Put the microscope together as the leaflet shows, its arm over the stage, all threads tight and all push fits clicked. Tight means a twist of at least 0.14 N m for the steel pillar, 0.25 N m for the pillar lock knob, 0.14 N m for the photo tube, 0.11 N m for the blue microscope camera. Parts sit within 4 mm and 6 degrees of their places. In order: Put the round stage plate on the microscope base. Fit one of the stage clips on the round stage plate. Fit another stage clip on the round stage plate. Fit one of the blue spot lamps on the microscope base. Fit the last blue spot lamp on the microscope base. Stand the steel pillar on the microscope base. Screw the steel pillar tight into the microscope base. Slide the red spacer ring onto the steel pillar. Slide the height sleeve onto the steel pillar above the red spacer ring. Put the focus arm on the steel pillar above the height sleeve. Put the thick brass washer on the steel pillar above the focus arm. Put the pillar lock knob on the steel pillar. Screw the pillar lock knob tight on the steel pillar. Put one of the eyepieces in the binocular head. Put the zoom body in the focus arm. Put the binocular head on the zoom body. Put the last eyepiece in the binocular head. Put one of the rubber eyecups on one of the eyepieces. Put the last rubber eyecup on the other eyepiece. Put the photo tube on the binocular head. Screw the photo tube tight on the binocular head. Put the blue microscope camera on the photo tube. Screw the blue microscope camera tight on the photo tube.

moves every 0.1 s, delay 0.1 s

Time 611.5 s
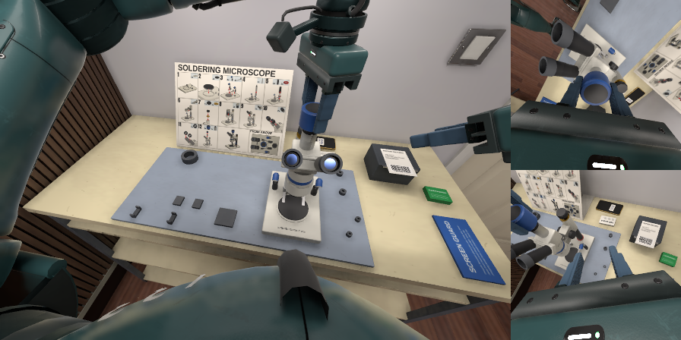C546 R570551318475571566593500536048e633534229 L525552330500600500480500598047e452506315 E510546

L500500500500512500500
L500500500500506500500
hold
hold
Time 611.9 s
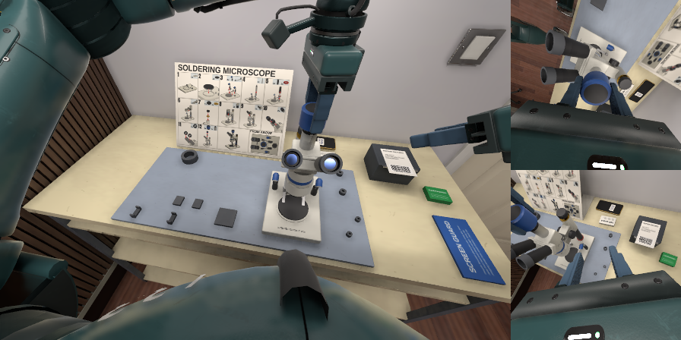C546 R570551318475571566593500536048e633534229 L525552330500600500497500600047e452507316 E510546

L500500500500508500500
L500500500500524500500
L500500500500535500500
L500500500500538500500
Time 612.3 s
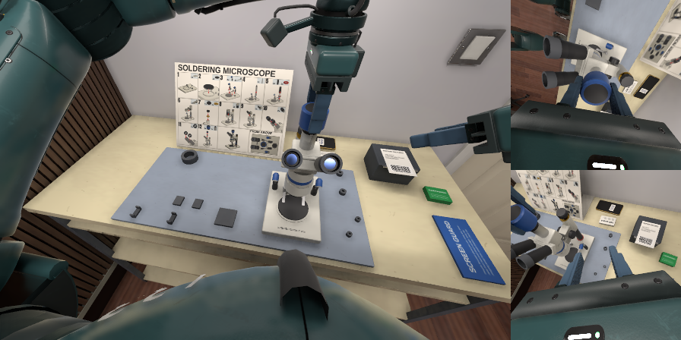C546 R570551318475571566593500536048e633534229 L525552330500600500513500599047e452508316 E510546

L500500500500539500500
L500500500500539500500
L500500500500539500500
L500500500500539500500
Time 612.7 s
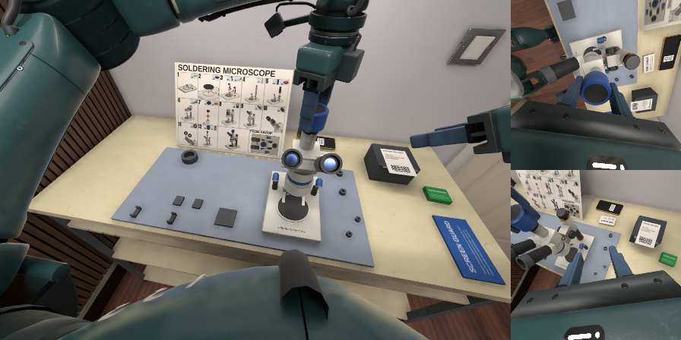C546 R570551318475571566593500536048e633534229 L525552330500600500566500576047e452511317 E510546

L500500500500539500500
L500500500500538500500
L500500500500538500500
L500500500500539500500
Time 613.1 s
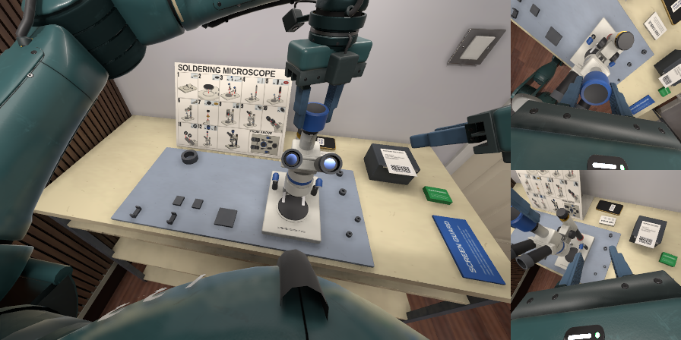C546 R570551318475571566593500536048e633534229 L525552331500600500596500527047e453514318 E510546

L500500500500539500500
L500500500500539500500
L500500500500539500500
L500500500500538500500
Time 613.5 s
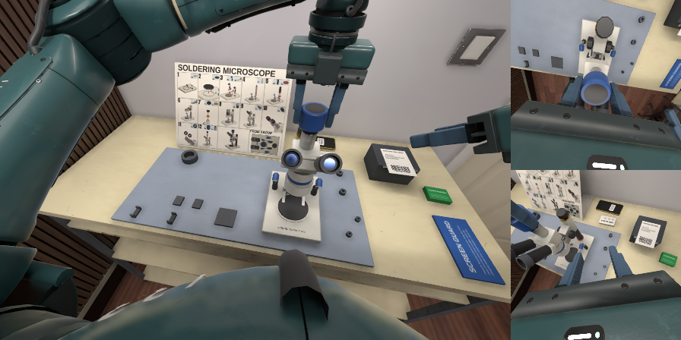C546 R570551318475571566593500536048e633534229 L525552331500600501595500470047e453516319 E510546

L500500500500538500500
L500500500500539500500
L500500500500530500500
L500500500500515500500
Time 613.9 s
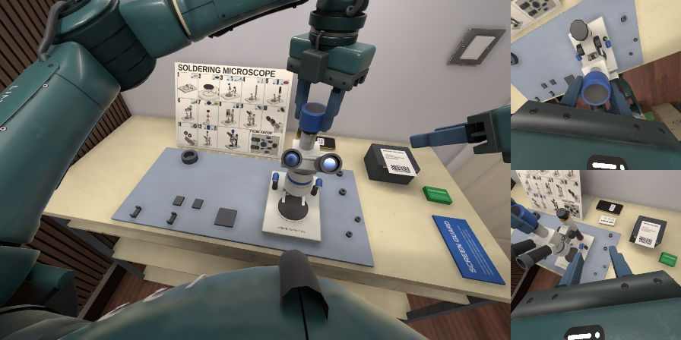C546 R570551318475571566593500536048e633534229 L525552331500600501563501422047e454518320 E510546

hold
hold
L500500500500500500524
hold
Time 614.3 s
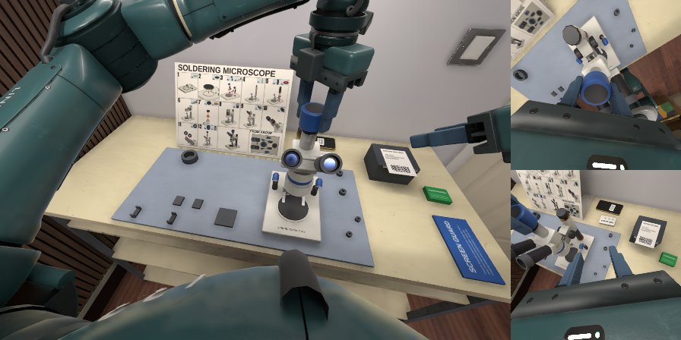C546 R570551318475571566593500536048e633534229 L525552331500600501552501415047e454519320 E510546

hold
hold
hold
hold
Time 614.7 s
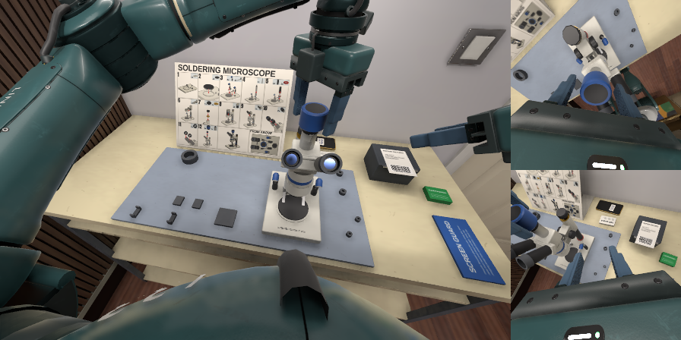C546 R570551318475571566593500536048e633534229 L525552331500600501552501415071e454519320 E510546

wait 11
L500500500500493500500
L500500500500481500500
L500500500500472500500
L500500500500469500500
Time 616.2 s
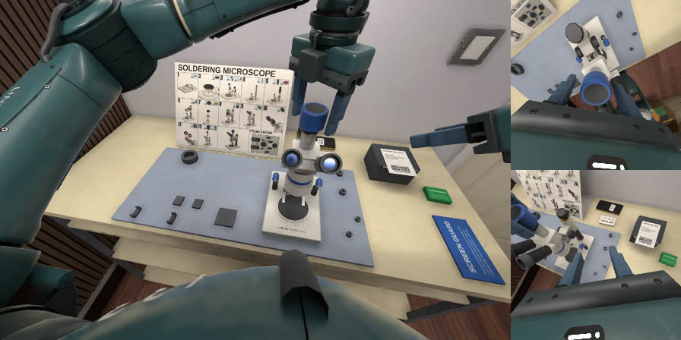C546 R570551318475571566593500536048e633534229 L525552331500600501563501422071e454518320 E510546

L500500500500469500500
L500500500500469500500
L500500500500469499500
L500500500500469499500
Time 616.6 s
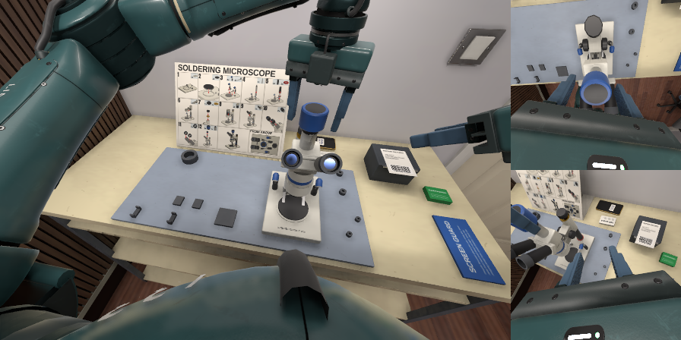C546 R570551318475571566593500536048e633534229 L525552331499600501591501459071e454517319 E510546

L500500500500470500500
L500500500500470500500
L500500499500469500500
L500500499500469500500
